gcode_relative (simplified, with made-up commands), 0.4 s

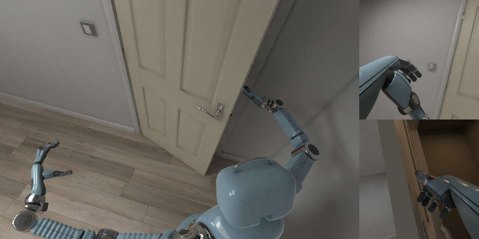R 535 -369 1108, 9 91 -40, 83 14 53, 0, tips 66 134 68, 24 123 113, 5 130 120, -14 121 115, -34 106 98. L 595 486 1121, 26 -85 -46, -91 -5 -41, 108, tips 16 -23 126, 25 -155 127, 7 -155 127, -11 -156 122, -28 -156 103. Camera 66 258 1952, 47 -31 -83, -49 -87 4

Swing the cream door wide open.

T1 G91 G1 X-1.4 Y5.0 Z0.8 A0.0 B0.0 C0.7 S0.0
T2 G91 G1 X-0.2 Y0.3 Z0.0
